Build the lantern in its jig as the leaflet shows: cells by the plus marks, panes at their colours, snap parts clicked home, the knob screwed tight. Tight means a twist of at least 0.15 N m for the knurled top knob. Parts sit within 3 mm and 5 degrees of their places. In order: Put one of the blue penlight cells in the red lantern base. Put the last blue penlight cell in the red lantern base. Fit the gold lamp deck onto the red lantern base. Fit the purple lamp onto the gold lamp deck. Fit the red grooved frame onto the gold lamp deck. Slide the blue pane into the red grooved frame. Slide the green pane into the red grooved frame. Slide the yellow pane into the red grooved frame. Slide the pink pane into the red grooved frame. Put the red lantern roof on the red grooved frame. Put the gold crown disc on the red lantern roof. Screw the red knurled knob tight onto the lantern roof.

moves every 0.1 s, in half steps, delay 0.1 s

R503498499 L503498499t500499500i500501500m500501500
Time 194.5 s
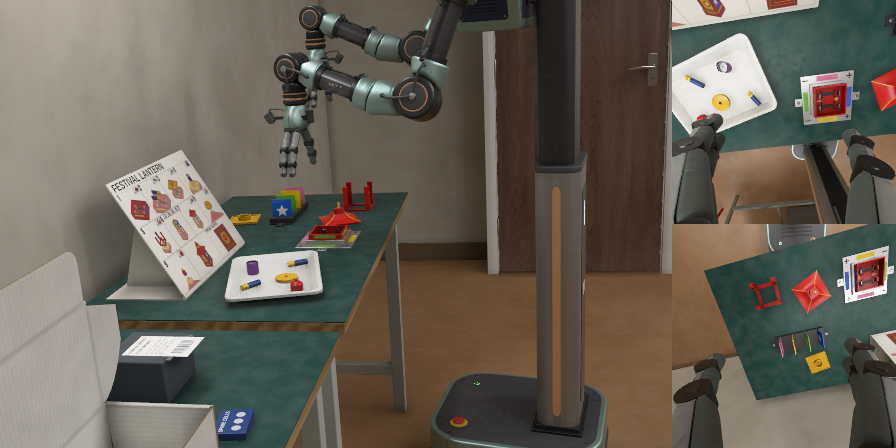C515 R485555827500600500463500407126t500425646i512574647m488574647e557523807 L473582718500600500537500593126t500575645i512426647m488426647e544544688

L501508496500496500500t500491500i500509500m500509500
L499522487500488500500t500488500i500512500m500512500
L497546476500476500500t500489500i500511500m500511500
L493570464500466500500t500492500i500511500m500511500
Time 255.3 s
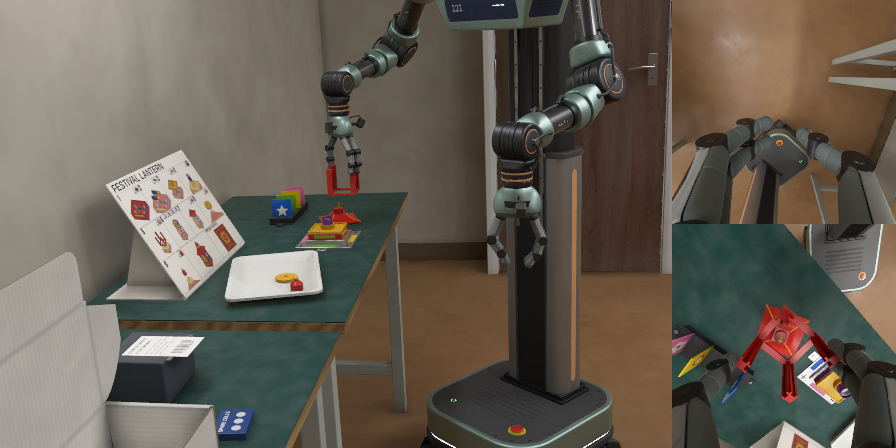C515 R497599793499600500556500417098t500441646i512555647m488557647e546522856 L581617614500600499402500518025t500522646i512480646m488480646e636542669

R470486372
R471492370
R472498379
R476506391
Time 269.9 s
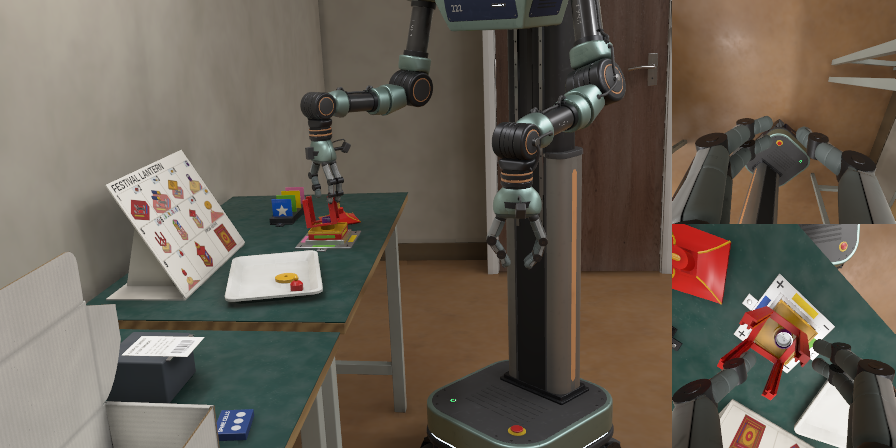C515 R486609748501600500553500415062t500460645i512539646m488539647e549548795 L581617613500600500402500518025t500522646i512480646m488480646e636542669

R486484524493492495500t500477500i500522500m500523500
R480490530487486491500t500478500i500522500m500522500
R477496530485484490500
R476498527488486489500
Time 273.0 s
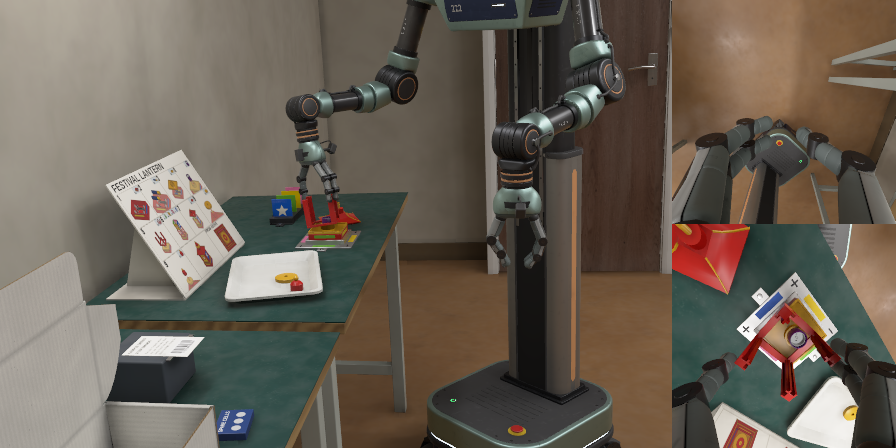C515 R481611754510599489563485424103t500439645i512558647m488559647e540546805 L581617613500600499402500518025t500522646i512480646m488480646e636542669

Rt500508502i500496501m500496501
Rt500515502i500493501m500493501
Rt500516501i500490501m500490501
Ri500489501m500489501
Ri500488501m500488501
R505492496503502502500
R510484492507506505500
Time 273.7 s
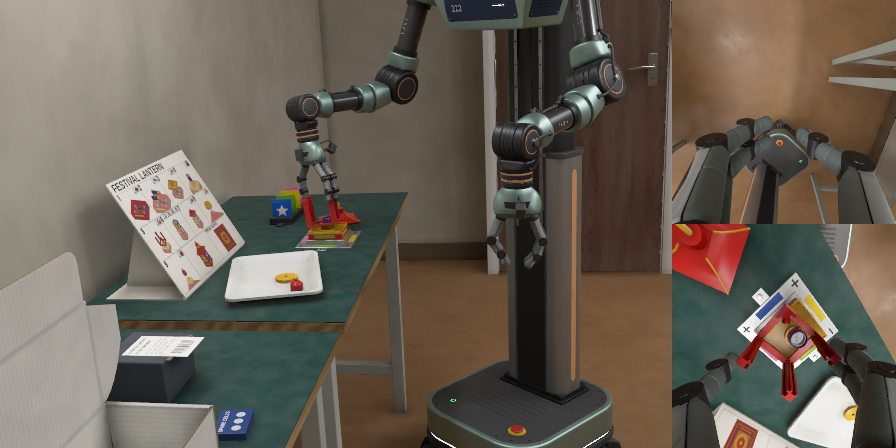C515 R481611754510599489563486424099t500441646i512557647m488558647e540546805 L581617613500600500402500518025t500522646i512480646m488480646e636542669

R516484487507510507500
R520490482510512510500
R521496480512512511500
R518498481512510511500
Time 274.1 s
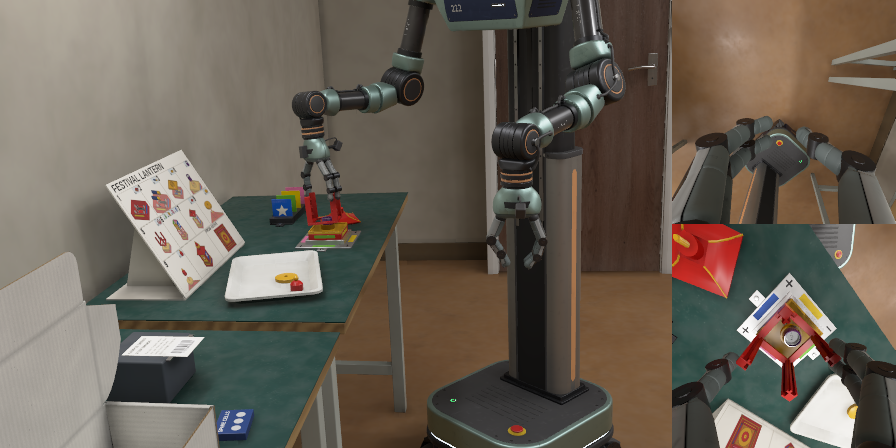C515 R483608751504600495559493419099t500441646i512557647m488558647e545547801 L581617613500600499402500518025t500522646i512480646m488480646e636542669

R511498491508506506500
R504498498
hold
hold
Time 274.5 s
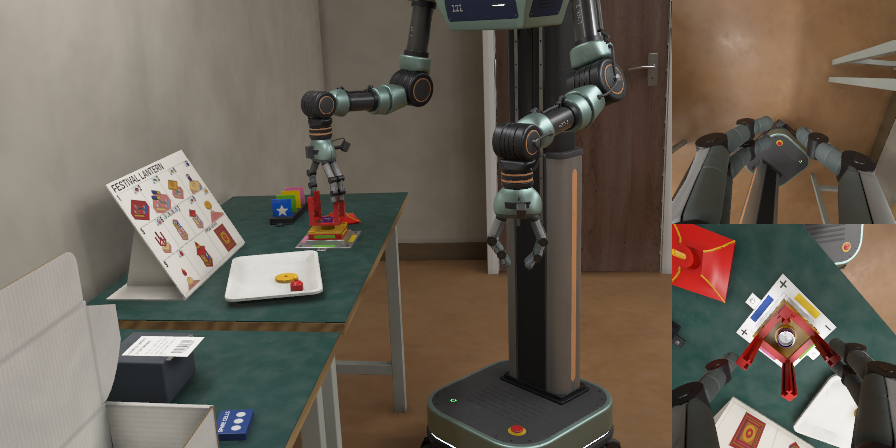C515 R485608748500600501555501416099t500441646i512557647m488558647e549548796 L581617613500600500402500518025t500522646i512480646m488480646e636542669

hold
hold
hold
R501504503
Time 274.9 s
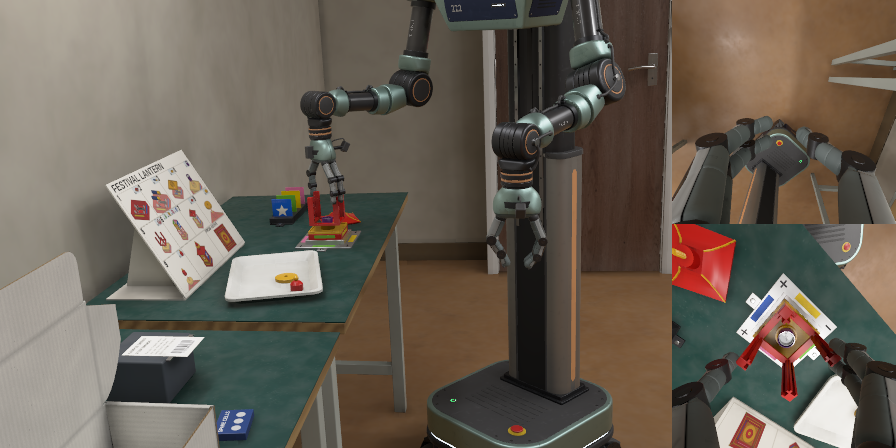C515 R485608748500600501555501416099t500441646i512557647m488558647e549548796 L581617613500600500402500518025t500522646i512480646m488480646e636542669

R501508503
R502510504499500502500
R502510504
R502510504
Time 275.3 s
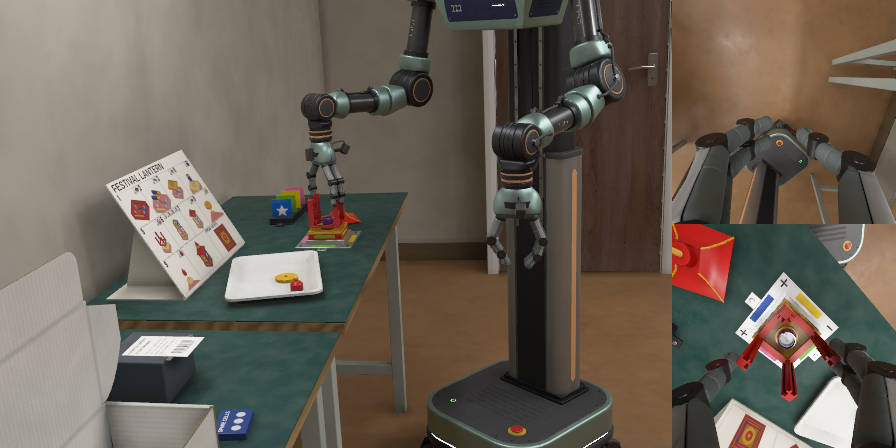C515 R485610749499600500555501416099t500441646i512557647m488558647e549548796 L581617613500600500402500518025t500522646i512480646m488480646e636542669

R501510503
R499510502
R500506500
R502502501
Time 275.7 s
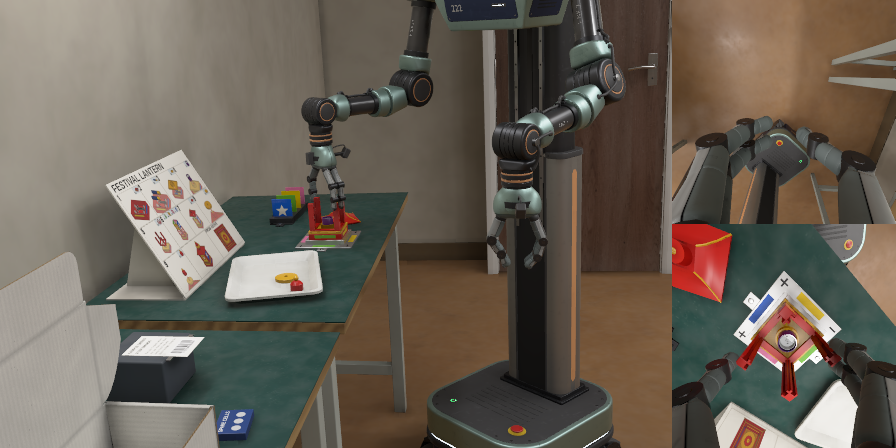C515 R485612749499600500555501416099t500441646i512557647m488558647e550548796 L581617613500600500402500518025t500522646i512480646m488480646e636542669

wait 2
Rt500510501i500492501m500492501
Rt500503500i500498500m500498500
Rt500499500i500501500m500501500
Rt500498500i500502500m500502500
Rt500497500i500503500m500503500
Rt500497500i500503500m500503500
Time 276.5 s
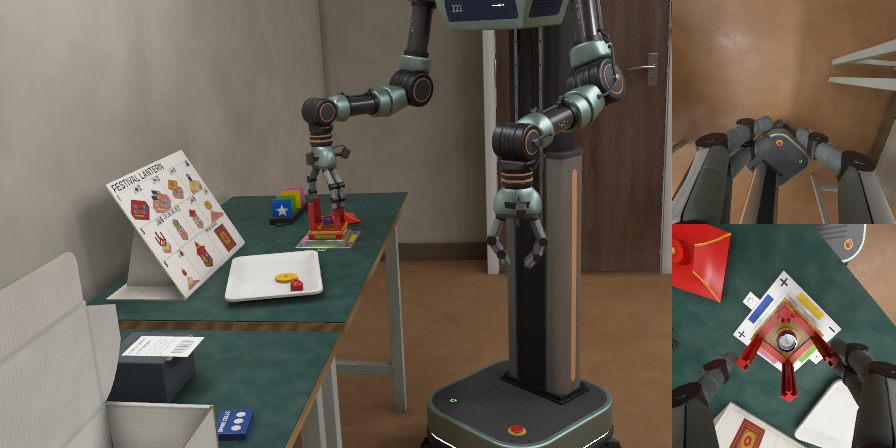C515 R485613749499600500555501416104t500438645i512559647m488560647e550548796 L581617613500600500402500518025t500522646i512480646m488480646e636542669

Ri500503500m500503500
hold
Rm500501500
Ri500501500
R501496503
R501488503
R501478503t500506500i500495500m500495500
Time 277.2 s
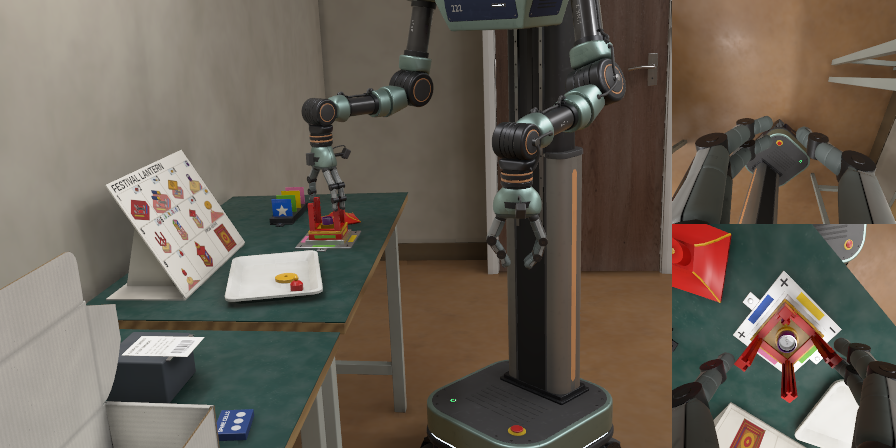C515 R485613749499600500555501416110t500436645i512562647m488563647e550548796 L581617613500600500402500518025t500522646i512480646m488480646e636542669

R502474501t500513500i500489500m500488500
R500476500500502500500i500489500
R498486499498506499500t500508500i500489500m500489500
R498494496498512499500t500505500i500496500m500495500
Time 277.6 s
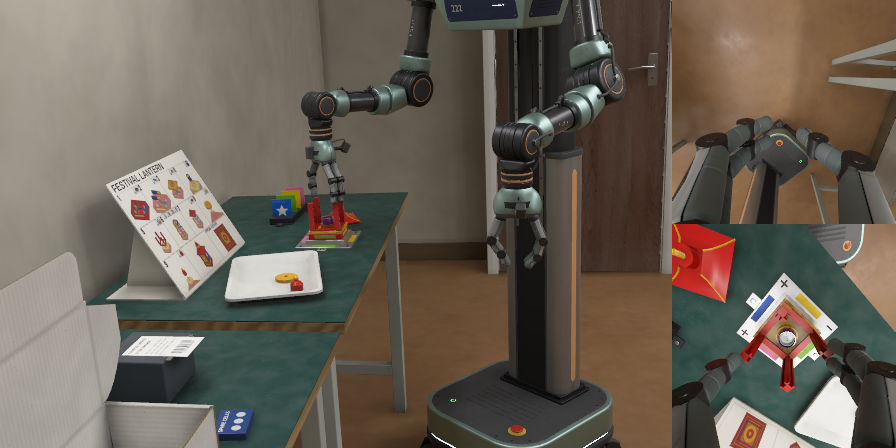C515 R485608749499600500554501416091t500446645i512554647m488553647e550548796 L581617613500600500402500518025t500522646i512480646m488480646e636542669

R499498494499514497500t500502500i500501500m500500499
R499498494499512497500t500498501i500497500m500497500
R498498496498510499500t500499500i500498500m500499500
R499500497498508499500t500501500i500498500m500497500
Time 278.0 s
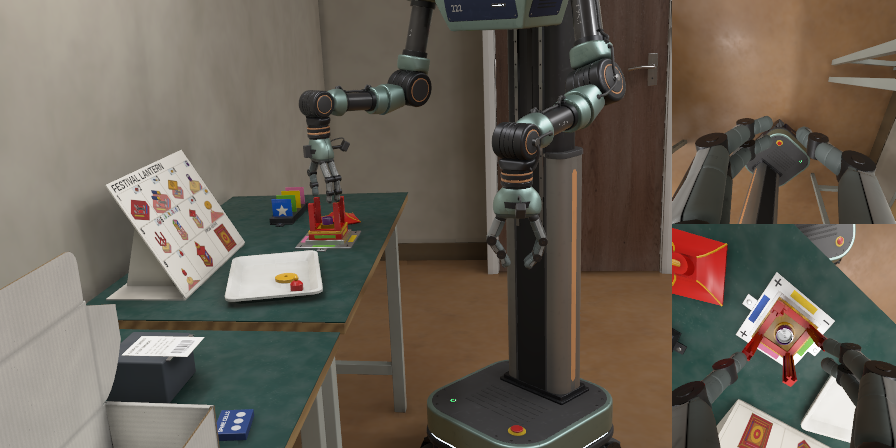C515 R485608747501600500547499412084t500449646i512550647m488549646e548548795 L581617613500600500402500518025t500522646i512480646m488480646e636542669

R500506500t500509500i500495500m500493500
R502512501t500503500i500498500m500498500
R502516501t500507500i500494500m500495500
R502522501t500499500i500501500m500503500
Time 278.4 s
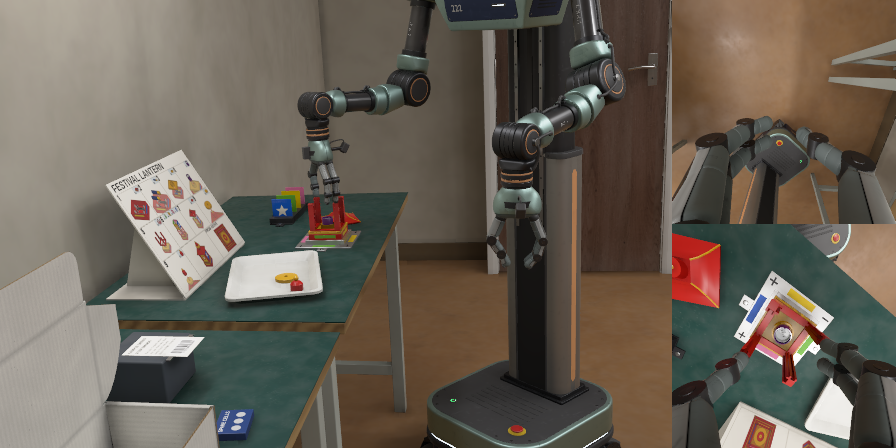C515 R484608747501600499543499410077t500452646i512547647m488544646e548548795 L581617613500600500402500518025t500522646i512480646m488480646e636542669

R502528504t500501500
R502534504t500501500m500504500
Rt500501500
R501532506t500501501
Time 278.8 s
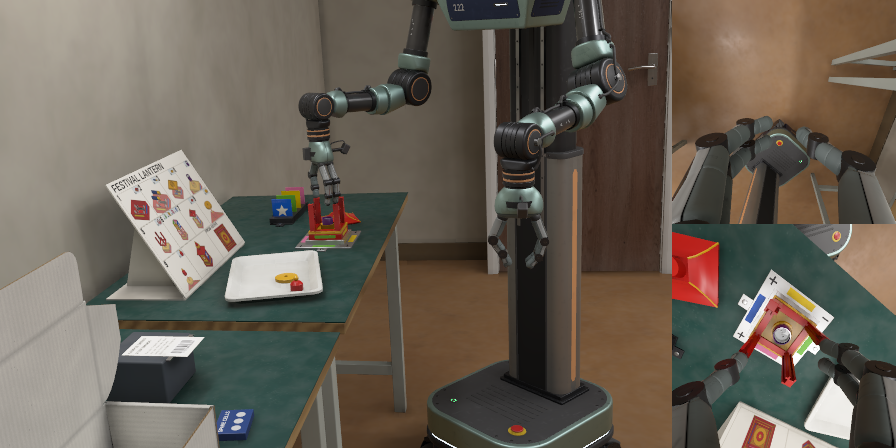C515 R484609746500600499544499410079t500450645i512546645m488546647e547547794 L582617613499600499402499518025t500522646i512480646m488480646e636541669

Rt500502501i500503502
hold
R501528506
R501514506t500502502i500504503
R501496506
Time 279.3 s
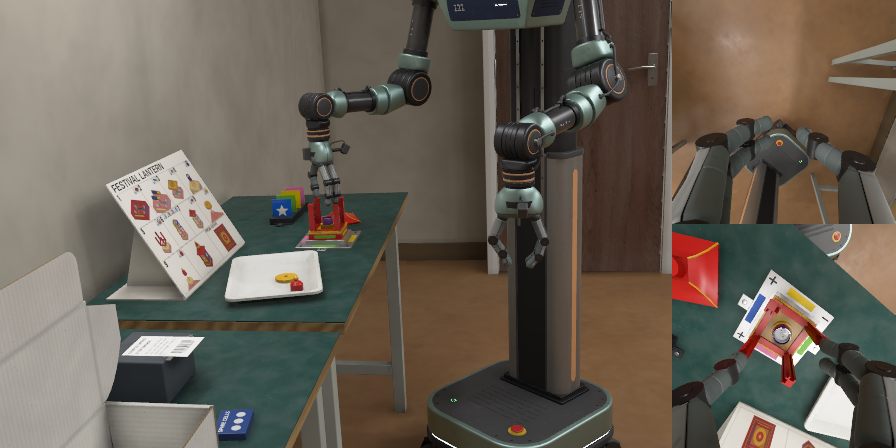C515 R484609746501600499544499410079t500451645i512546646m488547646e547547794 L582617613499600499402499518025t500522646i512480646m488480646e636542669

R499480509500502500500t500502501
R493466517499506502500t500505500i500496500m500495500
R482462541499514502500t500511499i500492499m500488500
R469470566500520500500m500488500
